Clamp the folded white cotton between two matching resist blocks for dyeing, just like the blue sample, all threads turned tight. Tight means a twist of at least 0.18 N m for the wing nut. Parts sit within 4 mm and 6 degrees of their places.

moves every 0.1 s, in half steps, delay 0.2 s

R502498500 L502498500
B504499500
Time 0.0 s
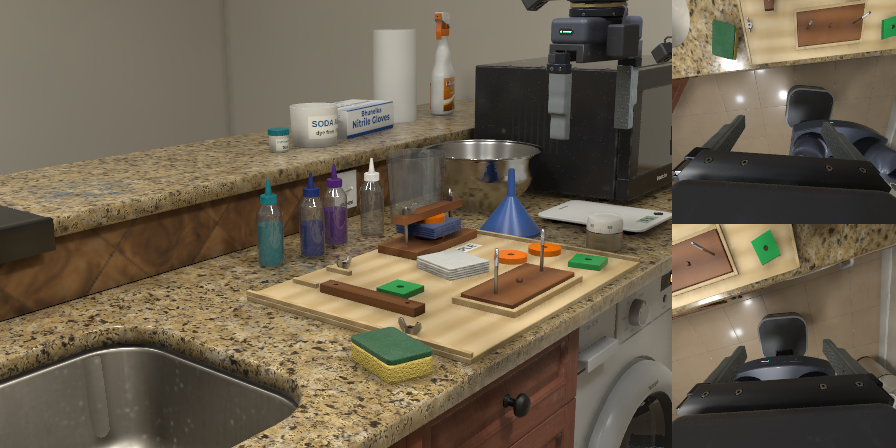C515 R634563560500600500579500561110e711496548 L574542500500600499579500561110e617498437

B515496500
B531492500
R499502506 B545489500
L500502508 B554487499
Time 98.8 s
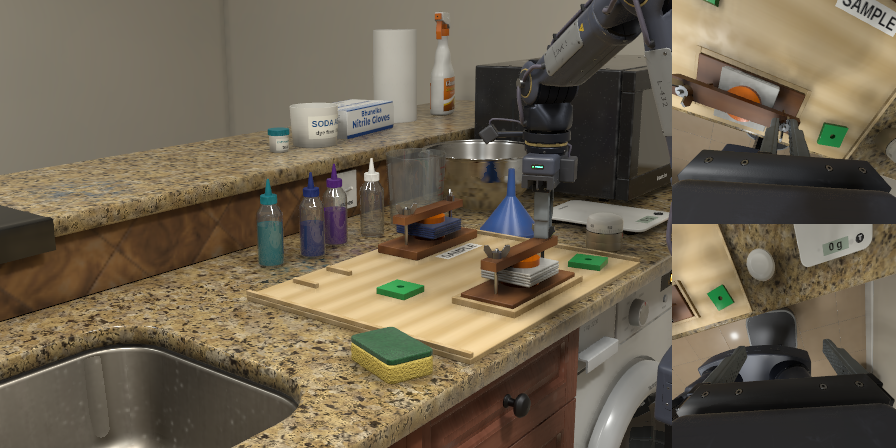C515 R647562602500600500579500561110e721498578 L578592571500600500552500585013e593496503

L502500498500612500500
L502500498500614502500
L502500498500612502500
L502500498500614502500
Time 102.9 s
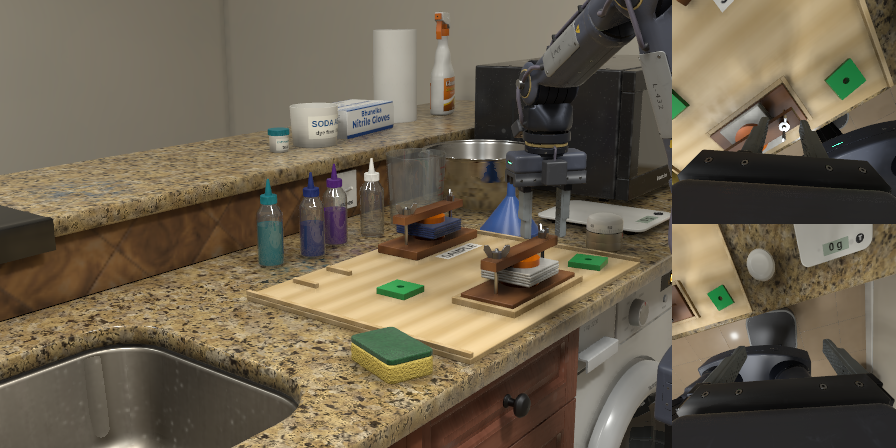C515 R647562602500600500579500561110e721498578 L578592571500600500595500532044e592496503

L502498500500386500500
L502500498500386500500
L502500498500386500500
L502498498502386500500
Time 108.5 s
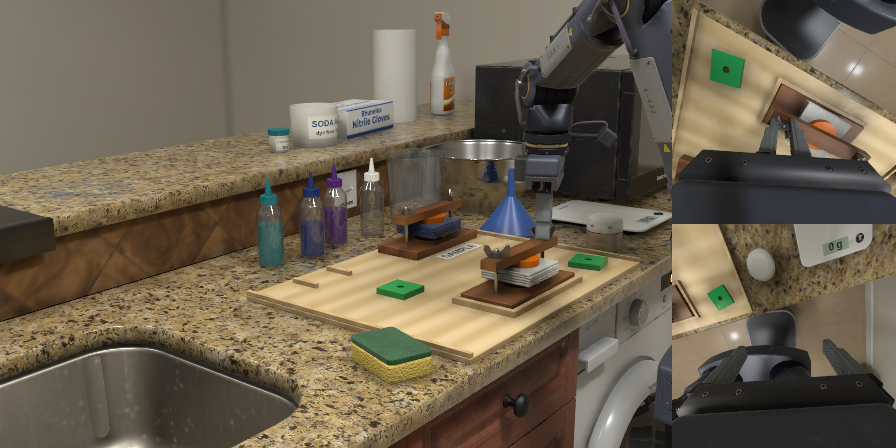C515 R647562602500600500579500561110e721498578 L578592571500600500467500406030e587498501

hold
L502476498
L499452496500494500500
L496442491500466500500
L491450486500436500500
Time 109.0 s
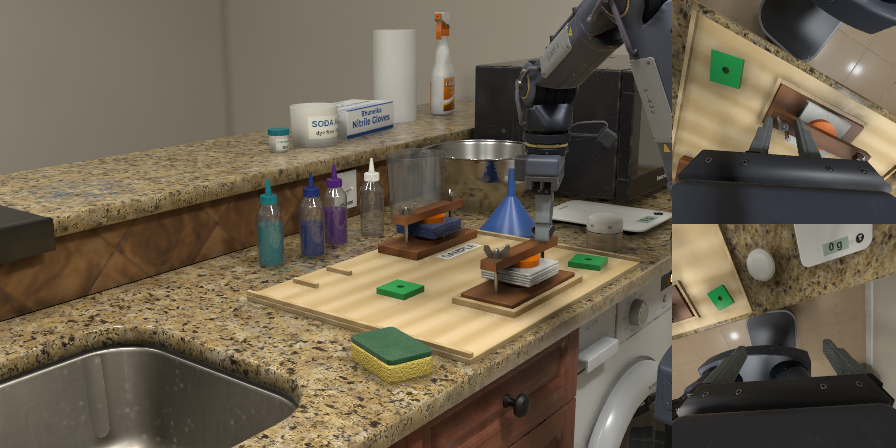C515 R647562602500600500579500561110e721498578 L578591571500600500466500406032e587498501

L483466479500414500500
L478482474500406500500
L480494472500404500500
L480498472500404500500
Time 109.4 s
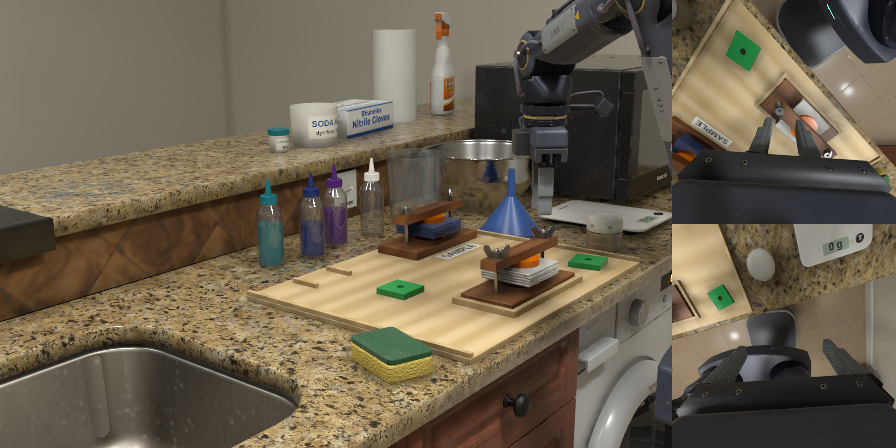C515 R647562602500600500579500561110e721498578 L575581568500600500514500401032e590497494

L480500472500402500500
L480500474500404500500
L478500472500400500500
L478498472500404500500
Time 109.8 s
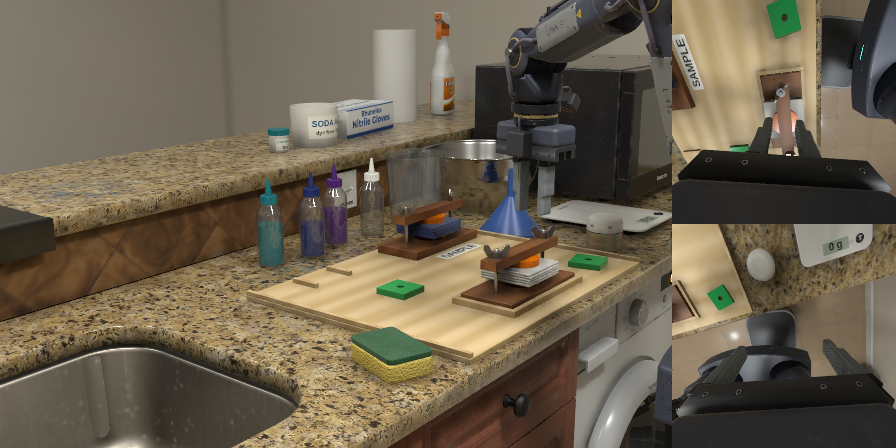C515 R647562602500600500579500561110e721498578 L571580563500600500566500425032e591497491

L478498472500404498500
L480500472500402498500
L480500472500402500500
L480500472500402500500
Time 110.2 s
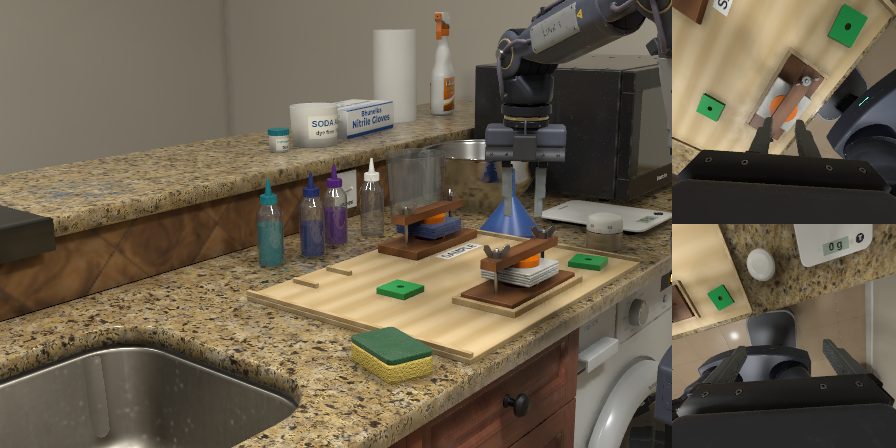C515 R647562602500600500579500561110e721498578 L566580557500600500600500494032e593497487

L480502474500402500500
L478504474500402500500
L477508470500404500500
L475512469500410500500
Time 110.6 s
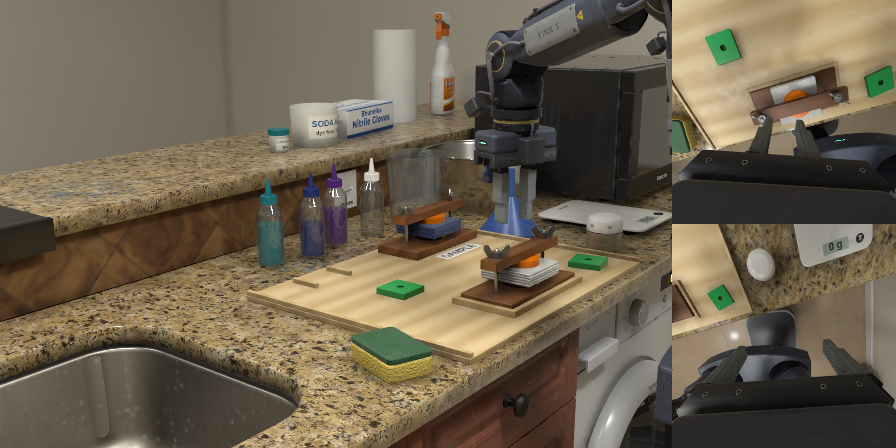C515 R647562602500600500579500561110e721498578 L561581551500600500580500560032e594497484

L480520474500440500500
L488524482500472500500
L496518491500492500500
L499506496
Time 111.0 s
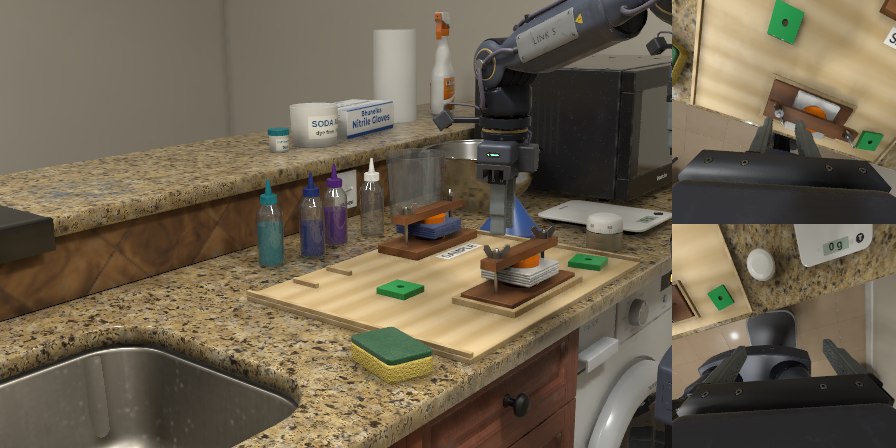C515 R647562602500600500579500561110e721498578 L557584546500600500541500591032e594497483

hold
hold
hold
L498510500
L496522501500502500500
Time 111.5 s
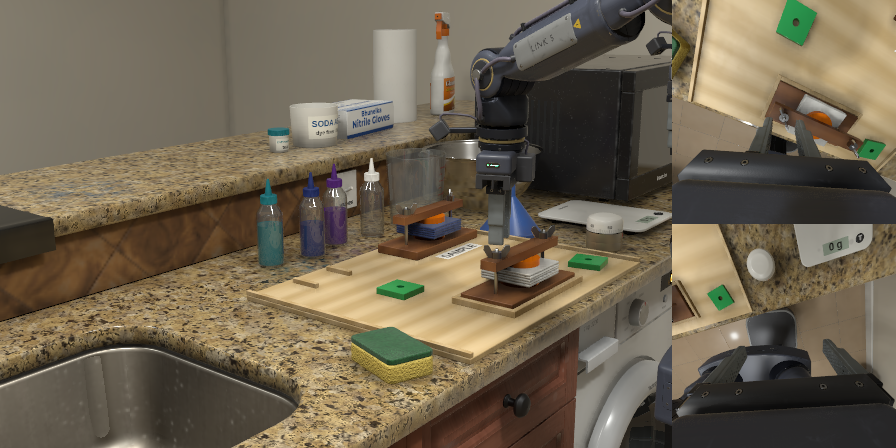C515 R647562602500600500579500561110e721498578 L556586545500600500538500593032e594497483

L498528498
L500522498500502500468
L502514498
L502508500
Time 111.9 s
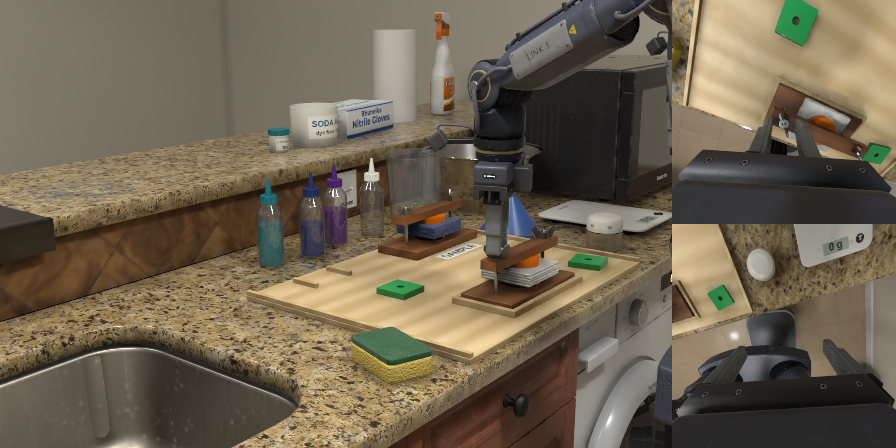C515 R647562602500600500579500561110e721498578 L555591545500600500539500592032e592497486

hold
hold
hold
hold
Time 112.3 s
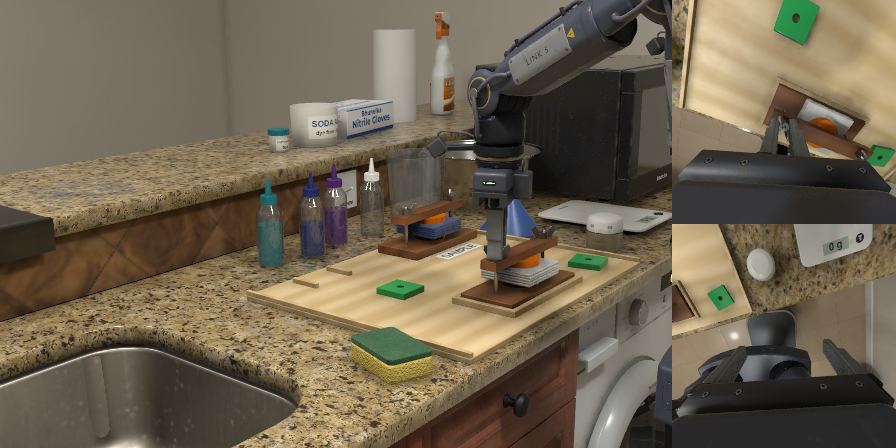C515 R647562602500600500579500561110e721498578 L555592546500600500539500592013e592497486

hold
L502498498500518500500
L502498498500538500500
L502498498500550502500
L500498498500548502500
L500500498500532500500
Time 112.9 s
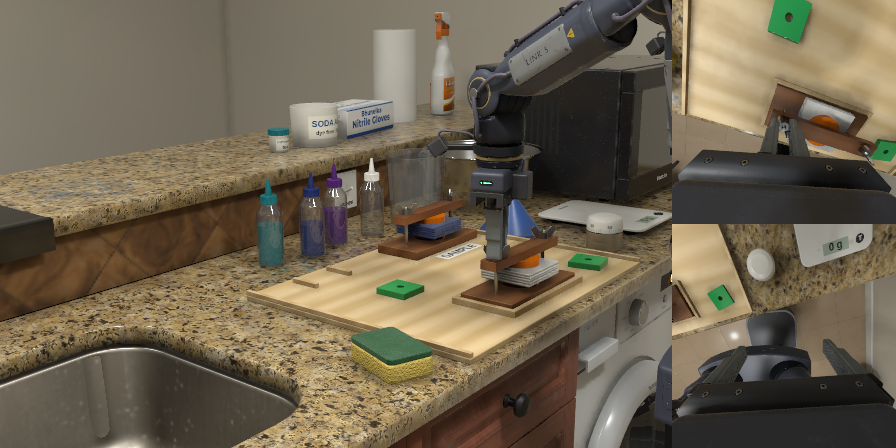C515 R647562602500600500579500561110e721498578 L555592546500600500553500585013e592497486

L502500498500516500500
hold
hold
L502498498500502500519
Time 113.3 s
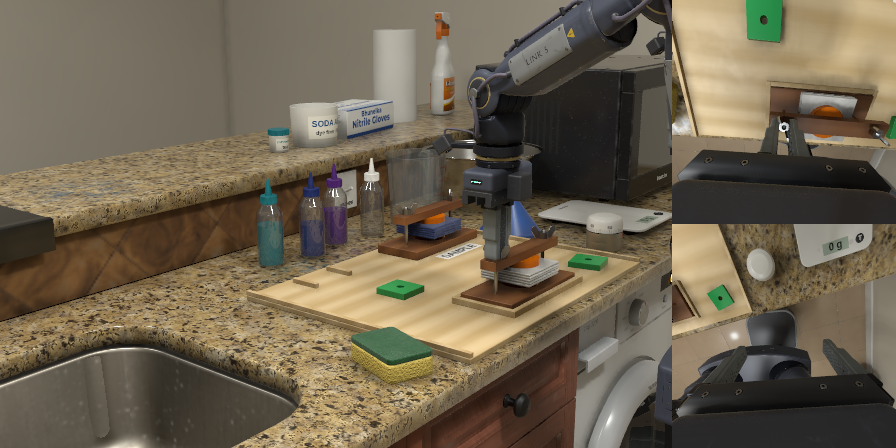C515 R647562602500600500579500561110e721498578 L555592546500600500567500574013e592497486

hold
hold
hold
hold
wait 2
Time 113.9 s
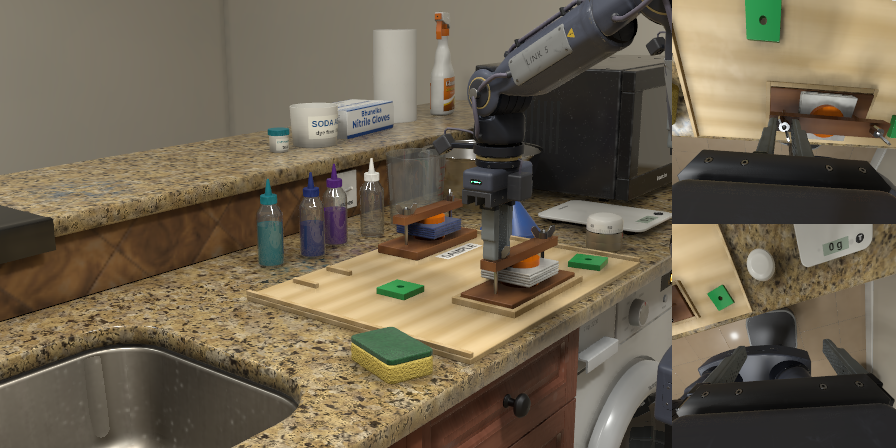C515 R647562602500600500579500561110e721498578 L555592545500600500568500574032e592497486

hold
L502476500
L502450500
L507422494
L516406488
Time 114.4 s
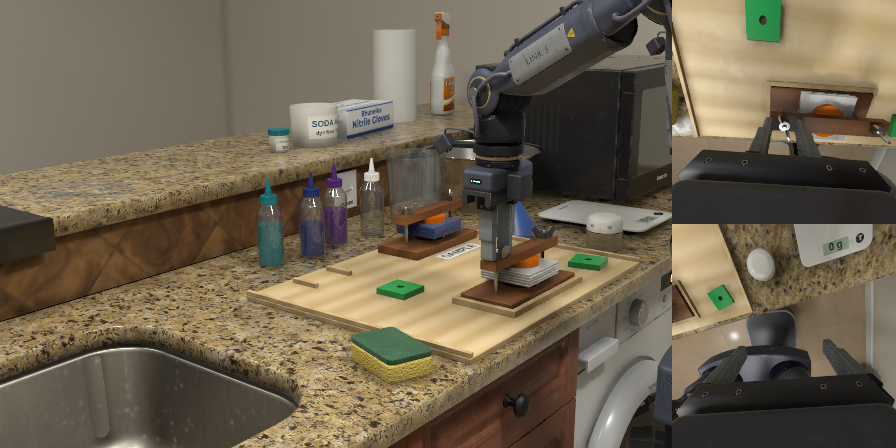C515 R647562602500600500579500561110e721498578 L555589545500600500568500573032e593497484

L532408477
L542420469
L539444471
L528462480
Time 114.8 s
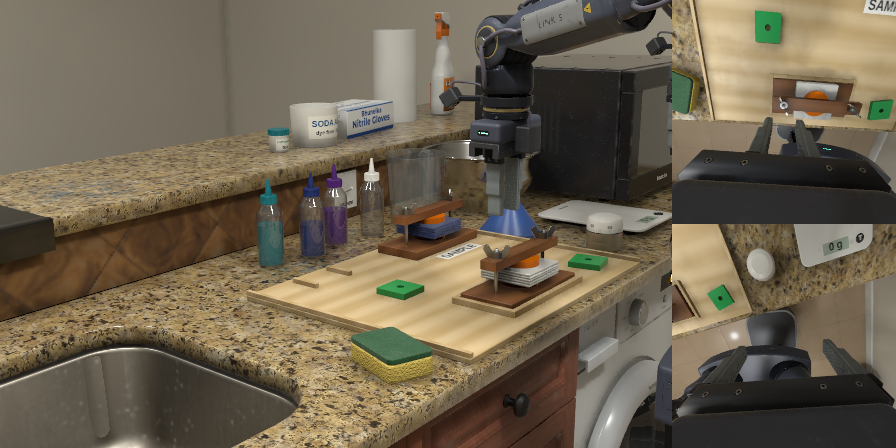C515 R647562602500600500579500561110e721498578 L558573543500600500568500573032e597498477

L516482488
hold
hold
hold
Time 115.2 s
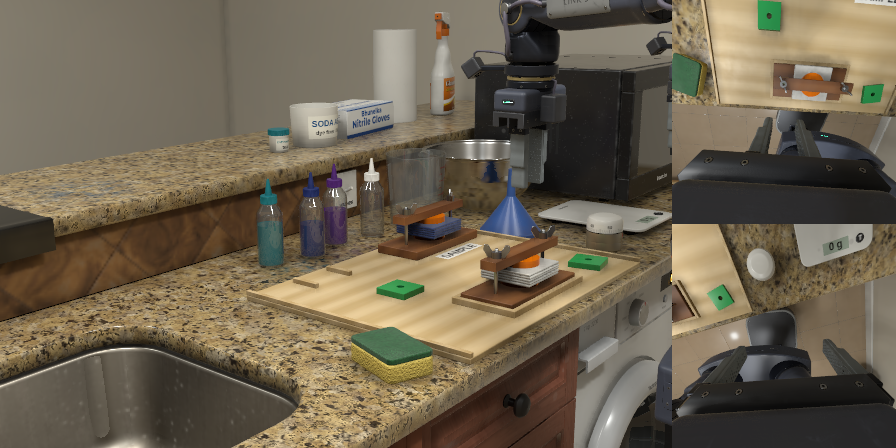C515 R647562602500600500579500561110e721498578 L564564539500600500568500573032e601500469

hold
hold
hold
hold
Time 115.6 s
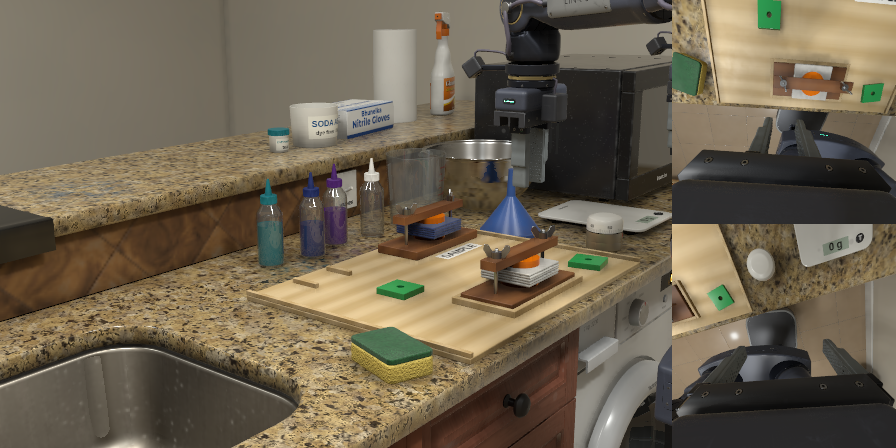C515 R647562602500600500579500561110e721498578 L564564539500600500568500573032e601500469

hold
hold
hold
hold
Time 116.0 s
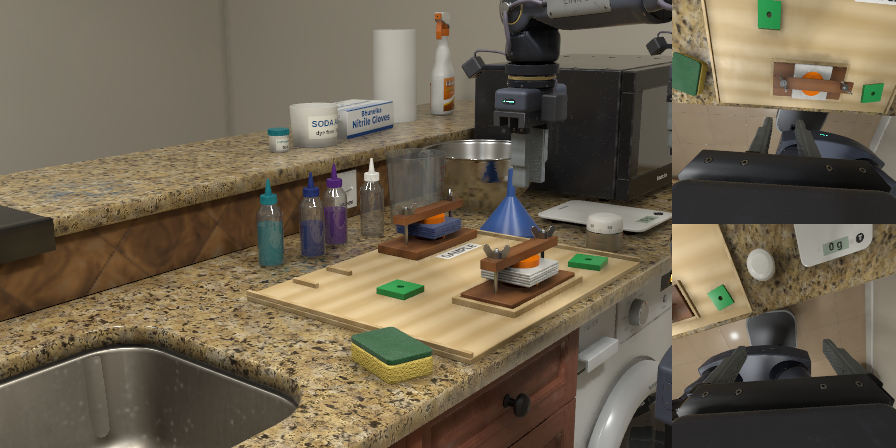C515 R647562602500600500579500561110e721498578 L564565539500600500568500573032e601500470

hold
hold
hold
hold
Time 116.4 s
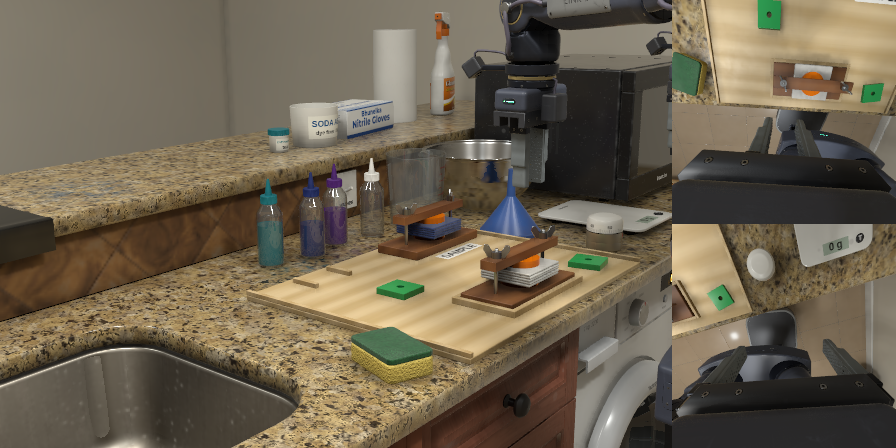C515 R647562602500600500579500561110e721498578 L564565539500600500568500573032e601500470

done
